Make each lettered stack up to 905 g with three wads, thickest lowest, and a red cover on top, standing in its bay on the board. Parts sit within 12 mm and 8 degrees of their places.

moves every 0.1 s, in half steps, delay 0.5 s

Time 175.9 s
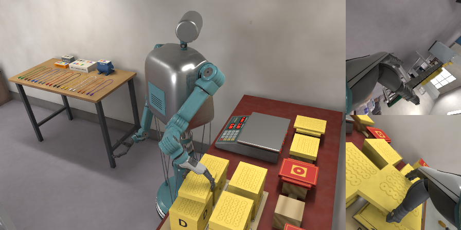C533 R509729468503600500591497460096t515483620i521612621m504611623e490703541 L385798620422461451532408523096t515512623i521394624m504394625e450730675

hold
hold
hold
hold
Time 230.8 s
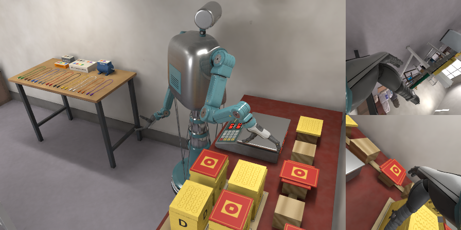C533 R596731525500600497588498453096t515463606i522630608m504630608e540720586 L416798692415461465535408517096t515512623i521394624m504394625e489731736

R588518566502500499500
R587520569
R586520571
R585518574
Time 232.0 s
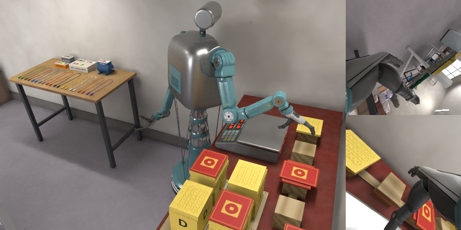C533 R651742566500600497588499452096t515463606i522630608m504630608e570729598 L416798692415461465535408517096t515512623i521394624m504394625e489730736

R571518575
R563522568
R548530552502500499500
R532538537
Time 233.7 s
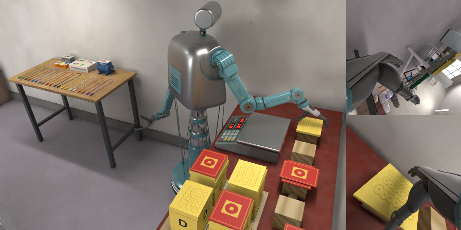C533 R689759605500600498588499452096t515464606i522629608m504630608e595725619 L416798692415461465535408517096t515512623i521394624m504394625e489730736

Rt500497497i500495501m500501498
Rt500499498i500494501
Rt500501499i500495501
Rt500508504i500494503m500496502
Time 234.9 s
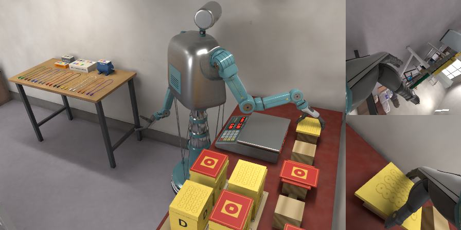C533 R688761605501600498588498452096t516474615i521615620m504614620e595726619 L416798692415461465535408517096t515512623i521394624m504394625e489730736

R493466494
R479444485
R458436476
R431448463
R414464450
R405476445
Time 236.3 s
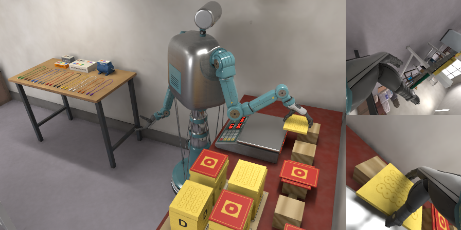C533 R657744587501600498588498453096t515476616i521613621m504613621e569731605 L416798692415461465535408517096t515512623i521394624m504394625e489730736

R403482446
R404482448
R405482445
R404482443
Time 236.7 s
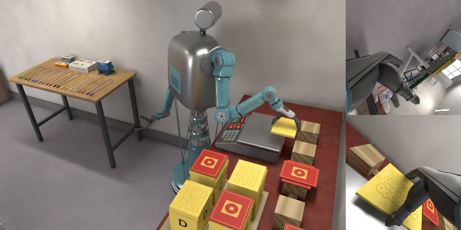C533 R636740575501600498588498453096t515477617i521613621m504612622e550728598 L416798692415461465535408517096t515512623i521394624m504394625e489730736

R403482446
R403482446
R403482446
R405482445e461480515
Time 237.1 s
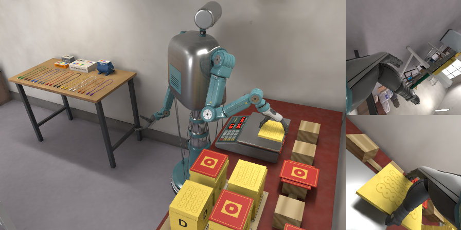C533 R615736564501600498588498453096t515478617i521612621m504612622e533724598 L416798692415461465535408517096t515512623i521394624m504394625e489731736

R405482445e494502517
R412484451e513514510
R420486456e500502500
R433488462e486488493
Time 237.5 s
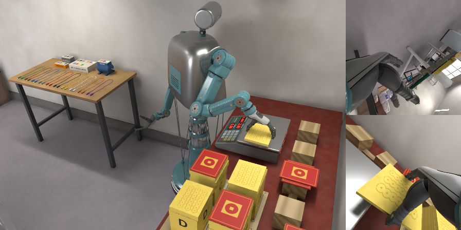C533 R597732553501600498588498453096t515478617i521612621m504611622e522719599 L416798692415461465535408517096t515512623i521394624m504394625e489731736

R444490468
R469494482
hold
hold
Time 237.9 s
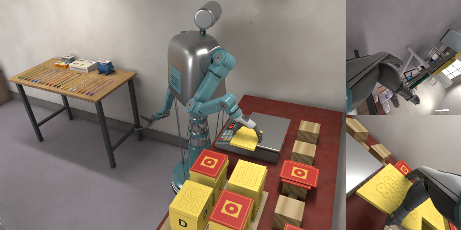C533 R577728542501600498588498453096t515478617i521612621m504611622e518717602 L416798692415461465535408517096t515512623i521394624m504394625e489730736

hold
R500500500
B499499500
B494496500
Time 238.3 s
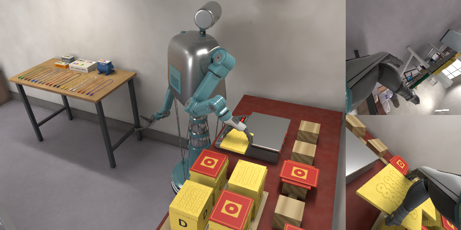C533 R565726535501600498588498453096t515478617i521612621m504611622e515714600 L416798692415461465535408517096t515512623i521394624m504394625e489730736

B486489500
R497500497499500498500 B476481500
B467474500
R499502496 B459469500
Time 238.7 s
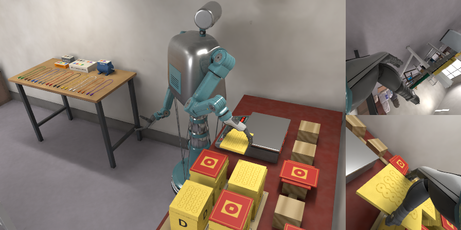C533 R565726535501600498588498453096t515478617i521612621m504611622e515714600 L416798692415461465535408517096t515512623i521394624m504394625e489730736

B454465501
B451462501
B451462500
B452463500
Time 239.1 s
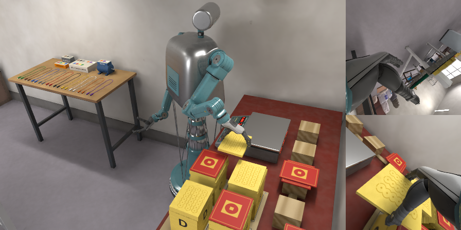C533 R561726527501600497588498453096t515478617i521612621m504611622e512714594 L411798684415461465535408517096t515512623i521394624m504394625e485730729

B456466500
B461470500
B468476500
B477483500
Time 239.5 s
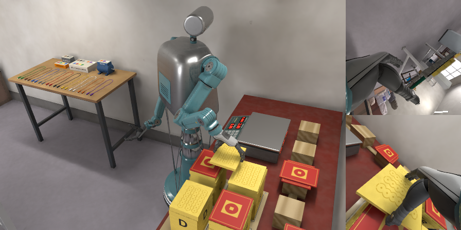C533 R547726501501600497588497453096t515478617i521612621m504611622e497714566 L397798658415461465535408517096t515512623i521394624m504394625e470730702

B487490500
hold
hold
hold
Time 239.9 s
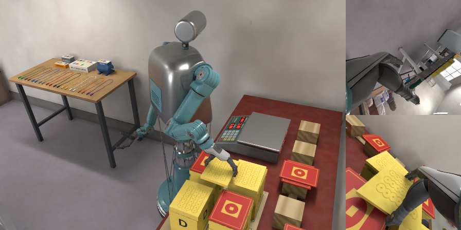C533 R537726483502600498588497453096t515478617i521612621m504611622e488714551 L387798640415461465535408517096t515512623i521394624m504394625e461730686

hold
hold
hold
hold
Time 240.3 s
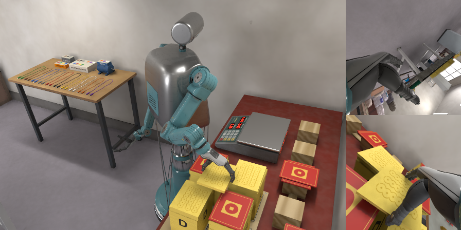C533 R534726478502600498588497453096t515478617i521612621m504611622e484714543 L384798635415461465535408517096t515512623i521394624m504394625e457730678

R479494489
R454490475
R432490462
R420496456
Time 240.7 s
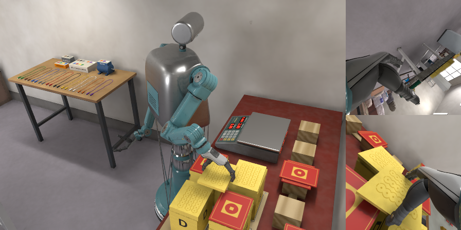C533 R534726478501600497588497453096t515478617i521612621m504611622e484714543 L384798635415461465535408517096t515512623i521394624m504394625e457730679

R415504452
R417510453e487478484
R428524459e496486484
R444538468
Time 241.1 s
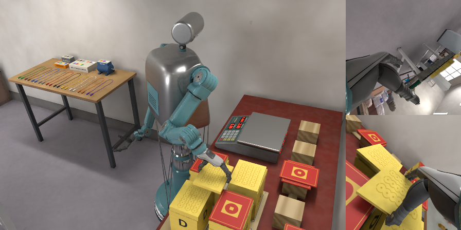C533 R525725474502600498588497453096t515478617i521612621m504611622e481711542 L384798635415461465535408517096t515512623i521394624m504394625e457730679

R464546480
R481546490
R493540498
R498530501501500502500
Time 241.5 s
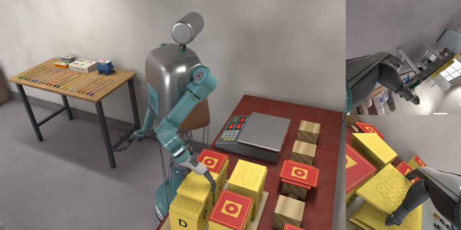C533 R508727464502600498588497453096t515478617i521612621m504611622e478706539 L384798635415461465535408517096t515512623i521394624m504394625e457730678

hold
R499504498
hold
R500500500
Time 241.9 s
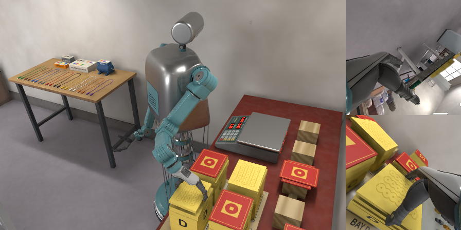C533 R503736461502600498588497453096t515478617i521612622m504611622e478707539 L384798635415461465535408517096t515512623i521394624m504394625e457730678

Rt503502501i500496501
Rt499501500i500499500m500499500
Rt499499500i500501500m500501500
Rt499498499i500502499m500502499
Rt500498499i500501499m500502499
Rt503497498i500502498m500503498
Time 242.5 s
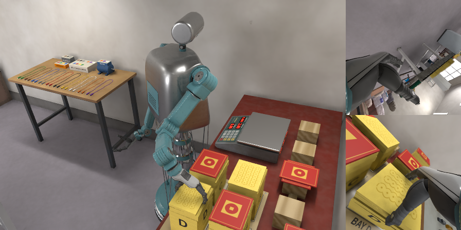C533 R503739461501600498588498453096t515478617i521612621m504611622e479708539 L384798635415461465535408517096t515512623i521394624m504394625e457730678

Rt499495497i500506496m500506496
Rt499490492i500512491m500511492
Rt498491492i499511490m500511491
Ri500510490m500510491
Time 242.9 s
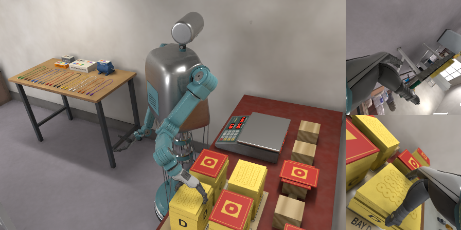C533 R503739461501600498588498453096t516477617i521614621m504613622e479708539 L384798635415461465535408517096t515512623i521394624m504394625e457730678

Rt500497496i500506494m500507494
hold
hold
hold
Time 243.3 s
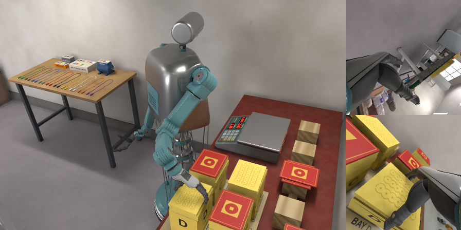C533 R503739461501600498588498453096t516470613i522620616m504619617e479708539 L384798635415461465535408517096t515512623i521394624m504394625e457730678

R500496500
R504482500
R513466499500496500500
R532454498500490500500
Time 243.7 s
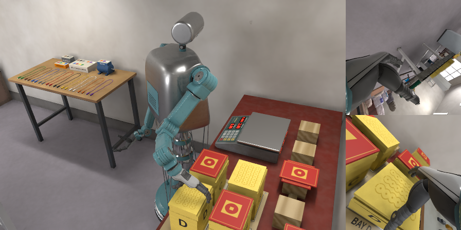C533 R503739461501600498588498453096t515463606i521630607m504630608e479708539 L384798635415461465535408517096t515512623i521394624m504394625e457730678

R558452499500482500500
R584466499500474500500
R602484503500468500500e534504456
R610494506500466500500
R612496507500466500500
